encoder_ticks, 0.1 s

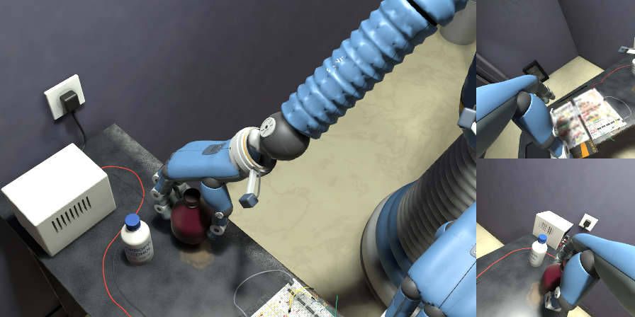R joints 114 -13 -19 84 -41 -20 123, 809 -436 77, 18 4 -98, 25 -97 1, 79, tips 27 20 198, 37 123 199, 7 126 199, -22 119 194. L joints 129 4 42 91 91 42 -95, 767 -1 280, 0 0 -100, -100 0 0, 154, tips 26 17 196, 37 -167 199, 7 -168 200, -22 -169 194. Torso joints 238. Camera 1166 -15 982, -47 -40 -79, -69 73 4
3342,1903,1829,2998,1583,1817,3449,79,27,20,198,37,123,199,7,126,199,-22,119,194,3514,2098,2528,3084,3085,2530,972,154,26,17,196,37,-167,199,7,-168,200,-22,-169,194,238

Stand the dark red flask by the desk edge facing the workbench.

3351,1859,1852,3016,1595,1799,3468,64,27,32,197,37,116,199,7,120,198,-22,119,194,3514,2097,2527,3084,3082,2529,975,154,26,17,196,37,-167,199,7,-168,200,-22,-169,194,238
